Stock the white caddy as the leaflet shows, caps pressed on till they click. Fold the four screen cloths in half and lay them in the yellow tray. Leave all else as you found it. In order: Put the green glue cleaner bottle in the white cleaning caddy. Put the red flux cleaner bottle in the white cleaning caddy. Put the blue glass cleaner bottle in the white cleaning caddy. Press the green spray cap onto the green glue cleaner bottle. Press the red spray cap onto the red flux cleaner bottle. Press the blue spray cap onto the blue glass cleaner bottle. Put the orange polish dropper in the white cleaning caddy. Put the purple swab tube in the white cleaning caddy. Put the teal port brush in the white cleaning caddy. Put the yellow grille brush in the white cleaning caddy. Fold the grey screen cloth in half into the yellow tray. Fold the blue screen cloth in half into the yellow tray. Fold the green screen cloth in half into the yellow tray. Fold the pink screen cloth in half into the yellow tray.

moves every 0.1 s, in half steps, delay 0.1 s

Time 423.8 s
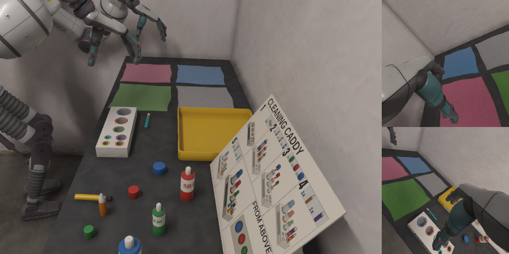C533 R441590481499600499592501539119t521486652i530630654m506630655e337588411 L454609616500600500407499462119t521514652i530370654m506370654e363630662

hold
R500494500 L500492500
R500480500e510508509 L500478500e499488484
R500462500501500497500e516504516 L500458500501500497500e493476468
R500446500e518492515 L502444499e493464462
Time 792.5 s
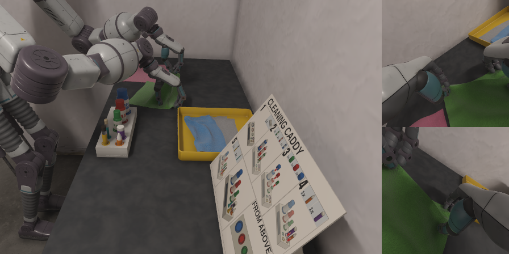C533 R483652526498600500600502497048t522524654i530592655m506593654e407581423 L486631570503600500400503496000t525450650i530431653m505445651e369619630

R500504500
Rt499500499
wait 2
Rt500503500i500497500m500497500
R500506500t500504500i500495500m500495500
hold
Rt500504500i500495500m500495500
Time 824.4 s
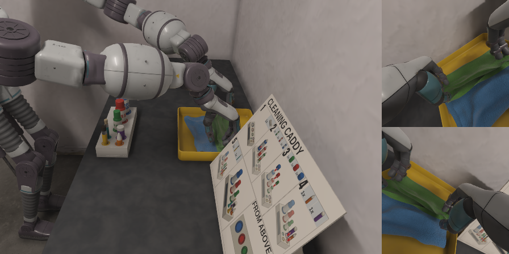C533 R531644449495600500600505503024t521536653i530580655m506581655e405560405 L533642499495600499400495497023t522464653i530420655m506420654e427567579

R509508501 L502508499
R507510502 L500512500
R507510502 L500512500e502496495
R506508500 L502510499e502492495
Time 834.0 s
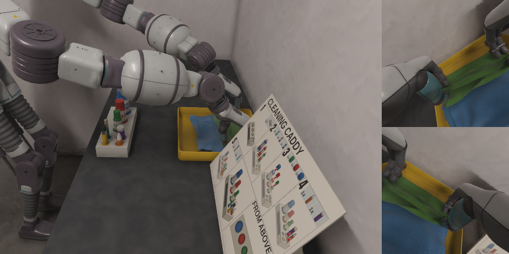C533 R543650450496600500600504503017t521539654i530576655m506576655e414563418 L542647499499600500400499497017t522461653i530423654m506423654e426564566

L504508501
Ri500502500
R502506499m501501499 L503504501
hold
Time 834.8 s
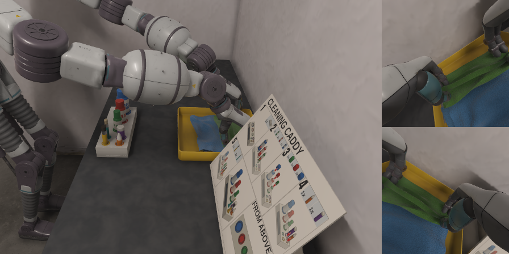C533 R543650450495600500600505503017t521539653i530576654m506577654e414563419 L543648499499600500400499497019t521462653i530423655m506422655e426564565

Rt501510497i500495498m500497499 L500506500499500498500
Rt501507498i500496499m500498500
R500506500t500503499i500499500 L502504499501500497500
Rt500501500 L502506499
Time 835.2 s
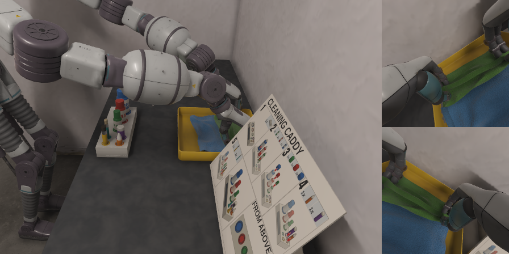C533 R543651450495600500600505503008t522545651i530572653m506575654e414563419 L543648499501600500400501497019t522462654i530422654m506422655e426565566

Rt500500501i500501500
Rt500499501i500502501 Lt500500499
hold
Rt500499500 Li499499501
Rt500499500 Lt500502500i499497501m499498500
R497506499t500495501i500505501m500504501 L498504501t500506500i499492501m499493500
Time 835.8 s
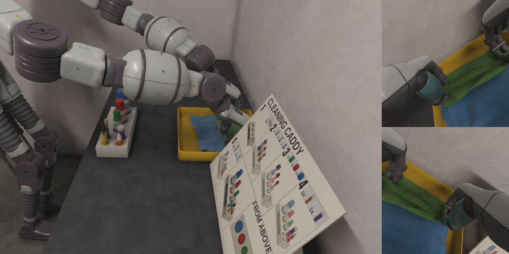C533 R543651450495600500600505503009t522544652i530572653m506574654e414563419 L543648499501600500400501497019t521462653i530422655m506422655e426565566

R495506498t500489501i500512501m500510501 L496506499t500511500i500487500m500489500
R493506498500500500500t500485501i500516501m500513501 L494506500t500515500i500484500m500490500
R493508498t500486500i500515501m500512500 L493506498t500514500i500487499m500493500
R493506498499500498500t500488500i500511501m500509500 L493504498t499512500i500497499m500495500
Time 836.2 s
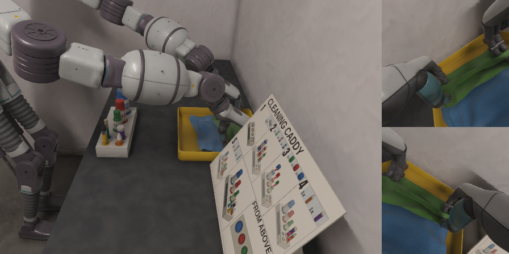C533 R543651450495600500600505503025t522536653i530581654m506582654e414564418 L542649499501600500400501497037t522469652i530410655m506413654e426565567

R491506499t500488500i500509501 L494504500t499509500i500504500
R491506499i501508501m500500501 L494506500t500497500i500502500m500501500
R493504498t499492501 L494506500t501484499i500506499m500505499
R496506499t500497501i500502500m500501500 Lt502474496i500512498m500509498
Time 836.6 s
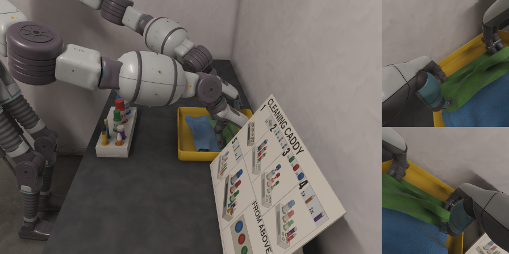C533 R541651450497600500600504503044t522526652i530592655m506590655e412564415 L540649499501600500400501497047t521476652i529408654m506410654e426566570

Rt500508499i500494499m500500499 Lt503470493i500516497m501509498
Rt501517498i499488499m500497499 L501504497t502482496i500510498m500507499
Rt502524495i499484497m500494498 Lt500498501i500502500
R500506500502500499500 Lt499507503i500498501m500502501
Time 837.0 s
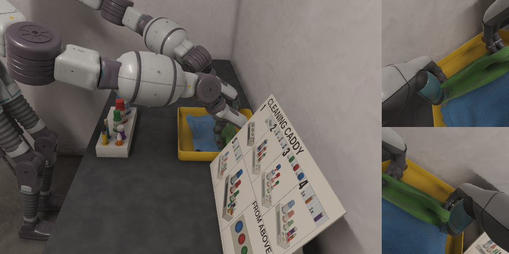C533 R541651450496600499600504503031t522535652i530585654m506587654e412564415 L540649499501600500400501497007t524449648i529422652m506419652e426566570

Rt500507499i500495499m500496500 Lt499508503i500497501
Rt499497502i500500501m500499501 Lt499507502i500497501m500501501
Rt499495502i500501501 Lt499505502i500497501
Rt499495502m500499501 Lt499504502m500500501
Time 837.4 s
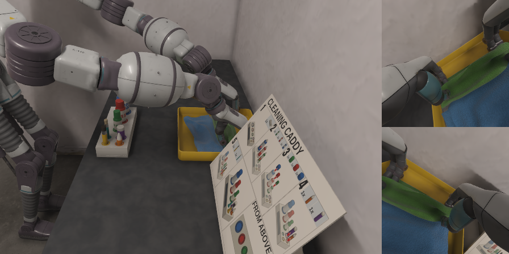C533 R541651450497600500600503503016t522544651i529579653m506583653e411564415 L540649499501600500400501497017t522457651i529419653m506421653e426566570

Rt499495502 Lt499504501i500498501
Rt500495502i500502501
Rt500496501
hold
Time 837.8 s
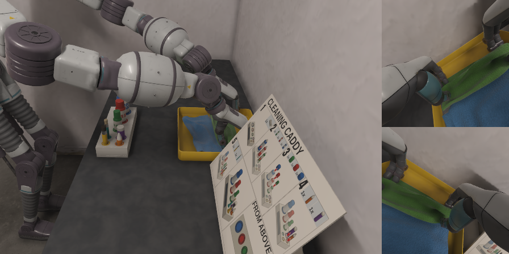C533 R541651450497600500600503503020t522540652i529580654m506582654e412564415 L540649499501600500400501497021t522461652i529417654m506421654e426566570

hold
Rt500497501
Lt500502501
hold
R497504499t500497501 L500502500m500499501
R497498499t500493501i501504501m500504501 L500496500t500506501i500496501m500495501
R497490499t500487501i501509501m500508501 L500488500t500512501i500493501m500490501
R500480500499500498500t500485500i500511500m500510500 L500480500t500514500i500491500m500487500
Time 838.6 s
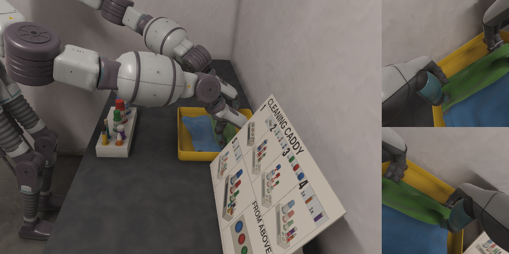C533 R540650449496600500600504503027t522536653i530583655m506584654e411564414 L539648499501600500400501497028t522464653i529414655m506418655e426566571

R498472501 L498472501499500498500t500510500
R496470501m500504500 L498472501
R496472499499500498500 L497474503m500499500
R494474500 L494476500
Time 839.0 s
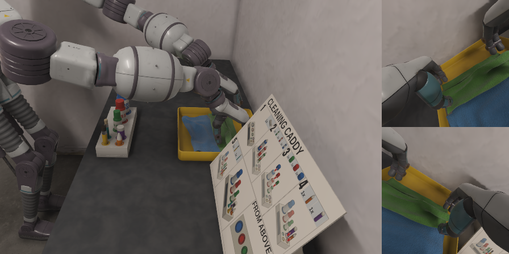C533 R540644450498600500600502503049t522523653i530592654m506593654e410561411 L539642499502600500400502497049t521477653i530407655m506407654e428564575

R491476499499500498500 L491476499499500498500
R487476500501500496500 L489478499
R483476500501500496500 L487476500501500497500
R481476500501500496500 L487476500
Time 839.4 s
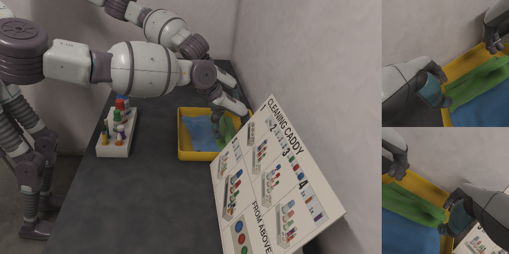C533 R538639449501600500600499503049t522523653i530593654m506593655e408560408 L537638499503600500400503497050t521477654i530407655m506407654e428564579

R482478498501500496500 L487478500499500498500e506490523
R485482499501500496500e486488479 L489480499
R489486499e490488482 L491484499
R494488500499500498500 L494488500500500500500
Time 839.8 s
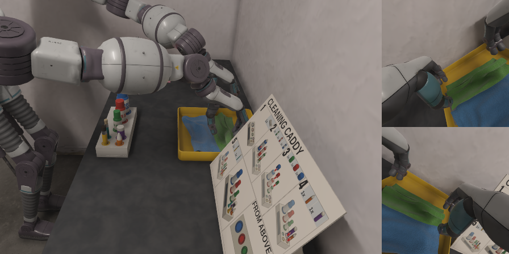C533 R535634449504600500600496503050t522523653i530593654m506593655e403558402 L535632499505600500400505497050t521477654i529407655m506407654e429562585

R494496500 L494496500
hold
R500496500502500499500
hold
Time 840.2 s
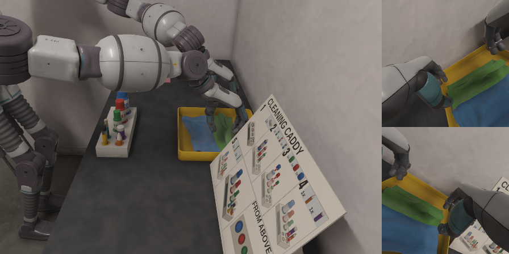C533 R534633450505600500600495503050t522523653i530593654m506593655e403557401 L534631499505600500400505497050t521477654i530407655m506407654e429562586

R499504498500500500500
L502502499
R504508501499500503500 L504508501
R507516502 L504514501501500502500
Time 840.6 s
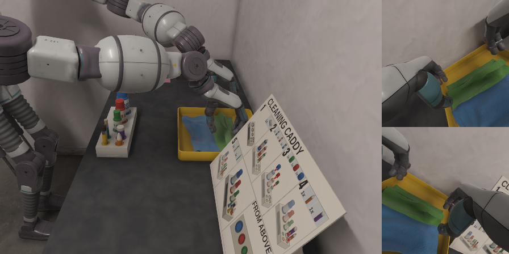C533 R534633449505600500600495503050t522523653i530593654m506593655e403558401 L534631499505600500400505497050t521477654i529407655m506407654e429562585

R512522504499500504500 L509522501
R516526503500500506500 L511526501499500504500
R516526505500500506500 L511528501499502504500
R515526501500500506500 L511524501501502504500
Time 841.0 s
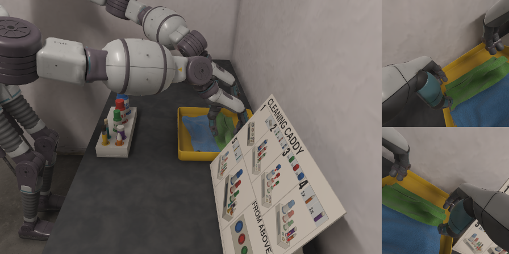C533 R537639450500600500600500503050t522523653i530593654m506593655e407559406 L536637499502600500400502498050t521477654i529407655m506407654e429563581

R514522504499500504500 L509522501501500502500
R511518501499500504500 L509516501499498503500
R507514502 L506514500
R504510501 L504510499501500502500
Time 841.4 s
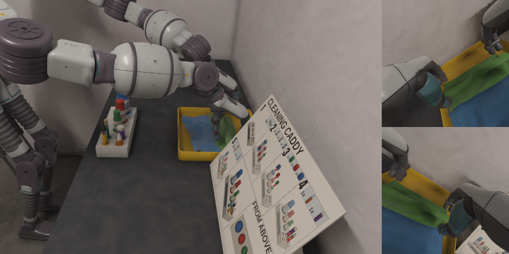C533 R539643450497600500600503503050t522523653i530593654m506593655e410561410 L538641499500600500400500497050t521477654i529407655m506407654e428564576

hold
hold
hold
hold
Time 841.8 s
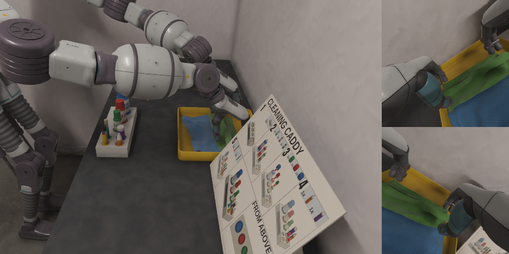C533 R539643450497600500600503503050t522523653i530593654m506593655e410561411 L538641499499600500400499497050t521477654i529407655m506407654e428564575

R503506501m500499500 L501504502t500498500i500501500m500501500
R504510501t500504500i500497500m500496500 L503510501t500495500i500504500m500504500
R506516500t500507500i500493500m500492500 L504516501t500494500i500505500m500505500
R506518500t500510500i500490500m500490500 L504518499i500505500m500505500
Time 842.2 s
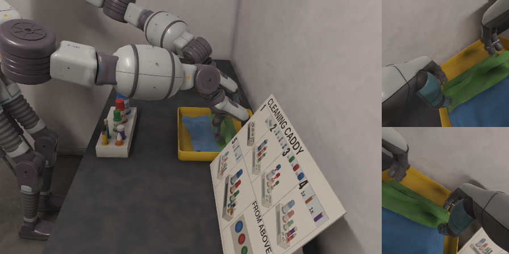C533 R540645450497600500600503503042t522526653i530589654m506589655e411562412 L539643499499600500400499497042t522473654i529410655m506410654e428565574

R507518502t500509500i500496500m500495500 L502518499t500496499i500502500m500501500
R507518502t500502500i500496500m500496500 L503518501t501488498i500507499m500503499
R506516500501500502500t499502500i500497500 L503516501t500499500i500501500m500501500
R504514501t500501500i500498500 L503514501t500494499i500505499m500503499
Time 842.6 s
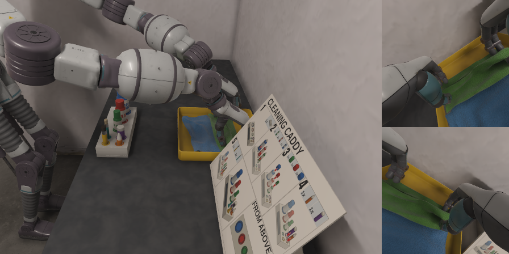C533 R541649451496600500600504503029t522533653i529582654m506582655e412564415 L539647499499600500400499497029t522464652i529416654m506414654e427566572

R504510501t501511497i500493498m500496498 L502510499t499506501i500498501m500500501
R502508499t500501500i500499500m500499500 L503508501
R502504499t500502500i500498500m500499500
Rt500505499i500497499m500498499
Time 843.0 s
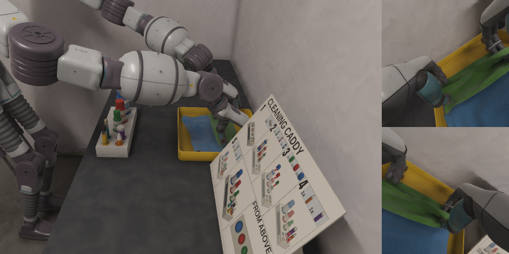C533 R542650451496600500600504503022t522537652i529579654m506580654e413564416 L540649499499600500400499497035t521469653i529414655m506414655e426567571

R500502500t500509498i500493498m500496499
Rt500505499i500496500m500497500
Rt500500501i500500501
Rt500497501
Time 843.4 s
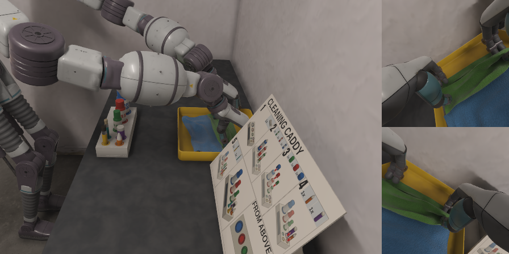C533 R542651451496600500600504503011t522544651i529574653m506577653e413565417 L540648499499600500400499497035t521470653i529414655m506414655e426567571

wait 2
Rt499498501i500501501
R500502500t499497501
R500504500i500501500 L500504500498500501500
R500506500 L500506500
Rm500500501
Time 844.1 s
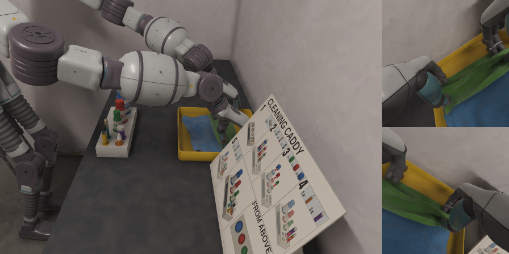C533 R542651451496600500600504503015t522541652i529576654m506576654e413565417 L540649499499600499400499497035t521470653i529414655m506414655e426567571

Rt500498501
hold
hold
Lm500500499
Li501500499
Lt501501500
Lt501502500
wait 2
R500506500499500504500 L502504499501500502500
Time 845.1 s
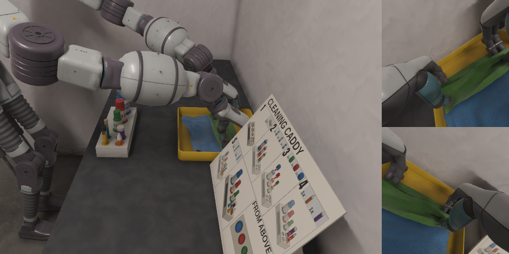C533 R542651451496600500600504503015t522540653i529576654m506575654e413565417 L540649499499600499400499497036t521470653i530414654m506414654e426567571

R500506500498500507500 L502504499501500504500t500499500
Lt500495499i499502500m500501500
R500504500501498502500 Lt501491499i499504500m500502500
R500504500
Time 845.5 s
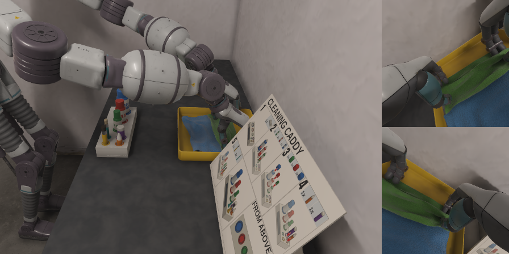C533 R542651451493600499600507503015t522540653i529576654m506575654e414564418 L540649499497600500400497497030t522466652i530416654m506415654e426566569

Re503494501
Lt500499500m500501500
Lt499501500
Lt499502500
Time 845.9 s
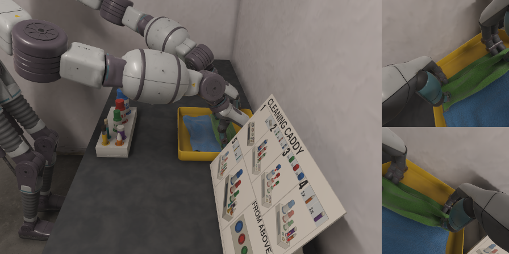C533 R542651451493600500600507503015t522540653i529576654m506575654e414563418 L540649499497600500400497497025t522462652i529418654m506416654e426566568

Lt499502501
Lt500502501i500499500m500500501
Rt498483500 Lt500502501
Rt496474501i500500501m500500501
Rt496474501 Lm500501500
Rt497480499
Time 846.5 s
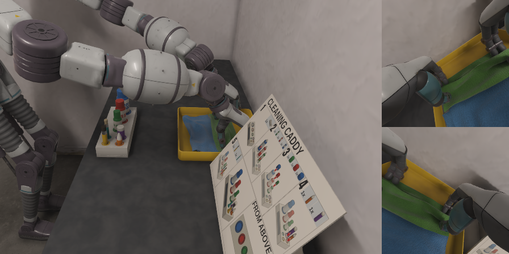C533 R542651451493600500600507503029t520527653i529576654m506575654e414563418 L540649499497600500400497497027t522465653i529417654m506417654e426566568

Rt498486499
hold
hold
hold
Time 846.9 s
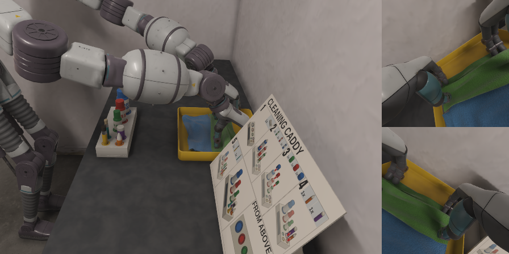C533 R542651451493600500600507503045t518509653i529575655m506574654e414563418 L540649499497600500400497497027t522465653i529417654m506417654e426566568

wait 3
Lt499504500
Lt497522500
Lt495529500
Lt496524500
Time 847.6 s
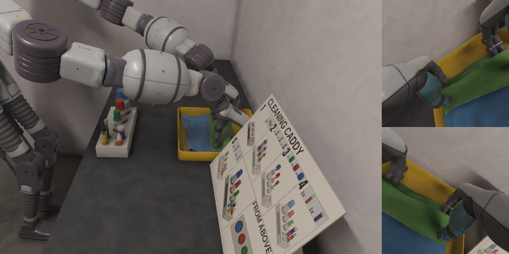C533 R542651451493600500600507503046t517508653i529575655m506574654e414563418 L540649499497600500400497497044t519482654i529417654m506418654e426566568

Lt497515500
Lt498510500
Lt498510499
hold
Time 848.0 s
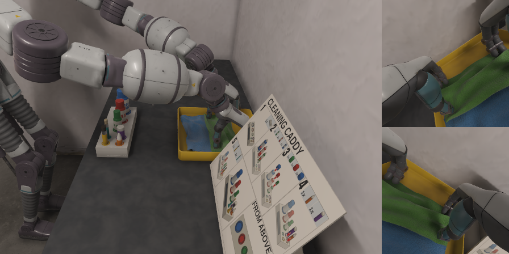C533 R542651451493600500600507503046t517508653i529575655m506574654e414563418 L540649499497600500400497497060t516498654i529417654m506418654e426566568

hold
hold
hold
Rt498493500
Rt497491500
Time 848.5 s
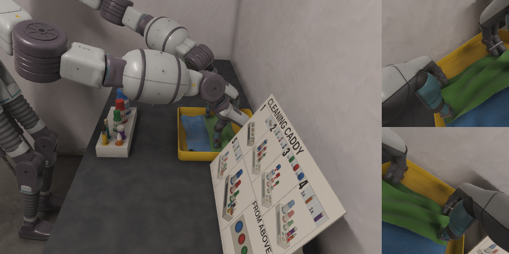C533 R542651451493600500600507503046t517508653i529575655m506574654e414563418 L540649499497600500400497497063t516501653i529417654m506418654e426566568

Rt497491500
Rt497490499
Rt498489498
Rt498488498
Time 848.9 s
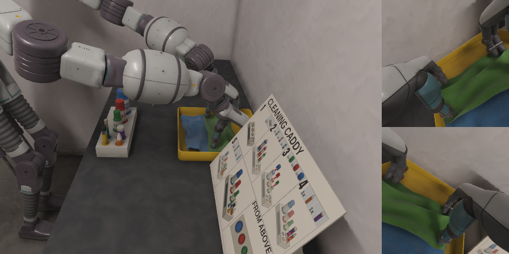C533 R542651451493600500600507503058t515496653i529576655m506574654e414563418 L540649499497600500400497497063t516501653i529417654m506418654e426566568

Rt498489497
Rt498491497
Rm500502500
hold
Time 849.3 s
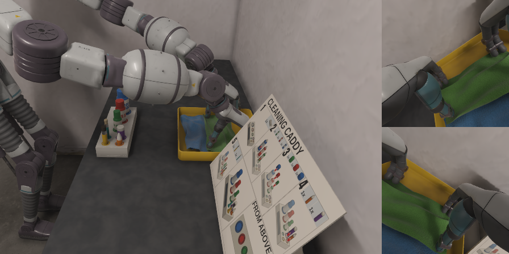C533 R542651451493600500600507503070t513484650i529576655m506574654e414563418 L540649499497600500400497497064t516502653i529417654m506418654e426566568

hold
hold
Lt498508499
hold
Lt498509499
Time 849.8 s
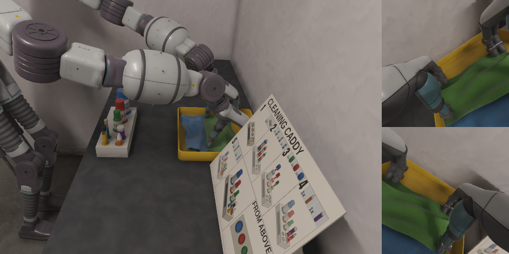C533 R542651451493600500600507503072t513483649i529576655m506575654e414563418 L540649499497600500400497497068t515506653i529417654m506418654e426566568

Lt498509498
Lt499508498
hold
hold
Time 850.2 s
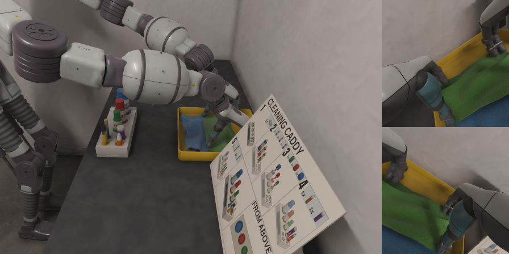C533 R542651451493600500600507503072t513483649i529576655m506575654e414563418 L540649499497600500400497497078t513516650i529417654m506418654e426566568

hold
hold
R500492500 L500492500
R500482500499502498500 L500480500499500498500
R500466500501502496500 L500466500499500496500e510486528
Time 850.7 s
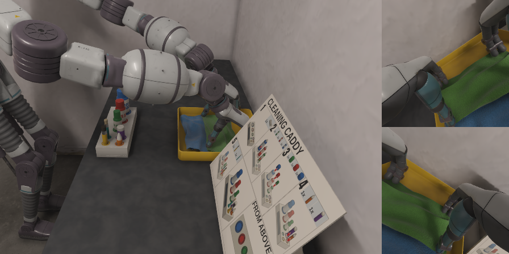C533 R542649451494600500600506503072t513483649i529576655m506575654e414563417 L540647499498600500400498497079t513517650i529417654m506418654e426566571

R496460501500500494500 L498460501499500496500e510482530
R494458500500500494500 L494458502501500496500e509486533
R494476500 L494478500
L497494499
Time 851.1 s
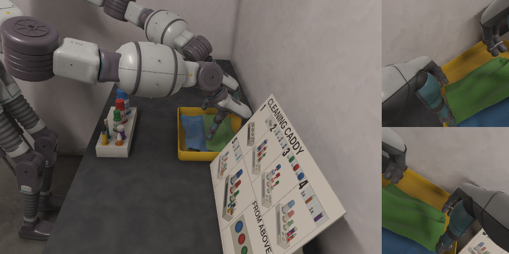C533 R541642451498600500600502503072t513483649i529576655m506575654e412560413 L539640499501600500400501497079t513517650i529417654m506418654e428563576

hold
Rt505506503i500507500m500507501 L502502499t507493503i500493501m500492501
R494496500t509514504i500516500m500517501 L494498502t508488504i500491501m500490501
R484488501499500498500t508516503m500515500 L486490503t507485503m500492500
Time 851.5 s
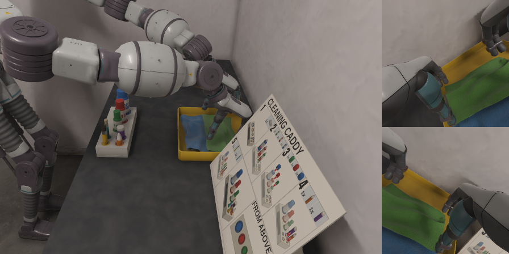C533 R541641451497600500600503503074t517489652i529583655m506583655e411560412 L539640499501600500400501497080t519511652i529411655m506411655e428563577

R473480503t504515501 L477480506499500498500t503487501
R468476505501500497500t501511500 L470474506499500498500t501489500
R465476502501500496500t500510500 L467474509501500497500t500490500
R463476502t500510500 L467474507t500489500
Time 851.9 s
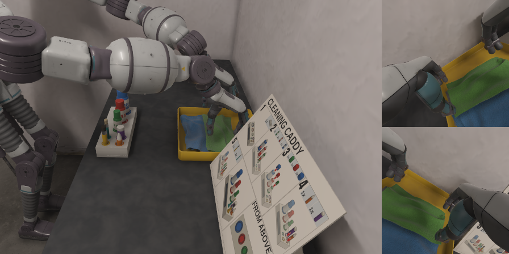C533 R535636451500600499600500502065t521506653i529592655m506592654e406559405 L533635501503600500400503497067t521495653i529408655m506408654e428563587

R463474502501500497500t500511500 L466474505500500500500t500489500
R463472502501500497500t500511500 L468474507500500500500t500489500
R463474504501498497500t500502500 L468474507500500500500t500489500e502490537
R463474504501498497500t500508499i500495499m500497499e474484469 L467474509500500500500t500495500i500503499m500501500e502488535
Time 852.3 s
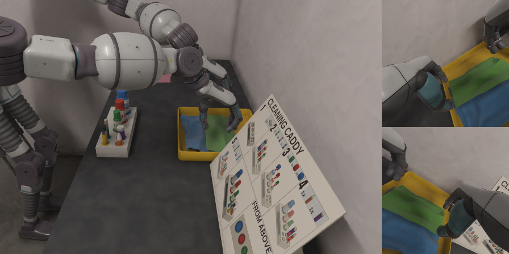C533 R528631452503600500600497502054t522518653i529592655m506592654e401557399 L527630502504600500400504497055t522483653i529408655m506408654e428563593

R466476501501500497500t500502500i501500500m500501500 L471474508500500500500t500499500i500499500m500499500
R471478502t500505500i500502500m500501500 L474478505500500500500t500498500
R477488502500500500500 L480486503t500497500m500499500
R485490501i500501500 L486490503
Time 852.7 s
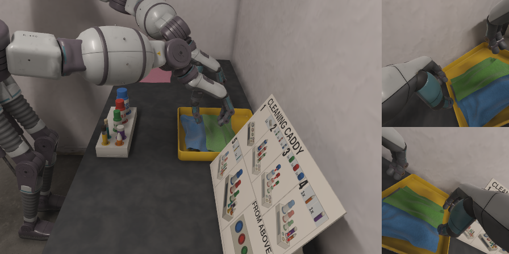C533 R521626453505600500600495503050t522522653i530592655m506592654e396555393 L521625504505600500400505497051t522479654i529408655m506407654e428561600

R492492501500500500500 L494492502
hold
L498502501
hold
hold
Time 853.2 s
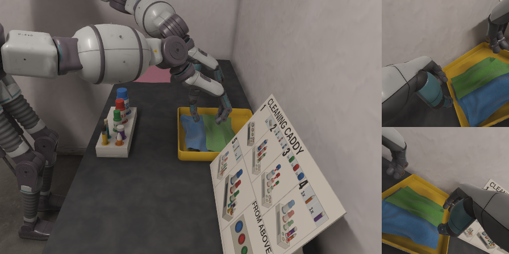C533 R520625453505600500600495503049t522523653i530592655m506592654e394554391 L520623504505600500400505497049t522477654i530408655m506407654e428561602

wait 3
L496502499
L491504499498502501500
L487508500497502503500e493520509
L485508501496502506500e489528510
